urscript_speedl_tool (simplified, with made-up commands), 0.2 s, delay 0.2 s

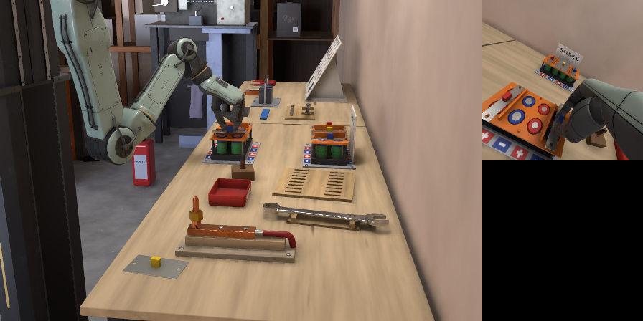R -35 405 1605, 3 99 17, 99 0 -16, 4, tips 19 41 148, 21 73 150, 8 54 76, -14 52 67. Base. Camera 513, 0 31 95, 100 0 0

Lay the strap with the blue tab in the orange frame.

speedl(in_tool([-0.008, -0.001, 0.027, 0.00, 0.00, 0.00]), a=5)
rq_move(254)
set_thumb([0.000, 0.000, 0.000])
set_index([0.000, 0.000, 0.000])
set_middle([0.000, 0.000, 0.000])
set_ring([0.000, 0.000, 0.000])
set_base([0.000, 0.000, 0.00])
